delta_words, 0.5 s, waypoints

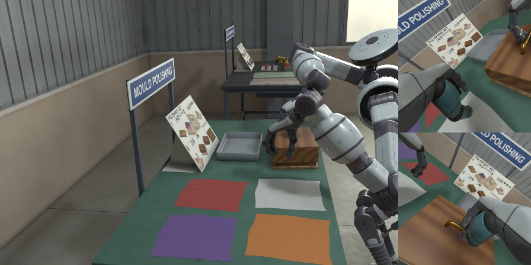R 403 589 1759, 0 100 -1, -100 0 8, 6, tips 21 46 153, 30 73 155, 5 73 154. L 300 596 1489, 0 100 0, 82 0 -57, 42, tips 21 -26 153, 30 -89 155, 5 -89 154. Base. Camera 733, -2 31 95, 100 6 0

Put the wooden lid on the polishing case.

R down 3 tipaway 0 close 6t502532486i499479492m502488494 L right 0 close 1t500500500i500499500m500501500 B500500500
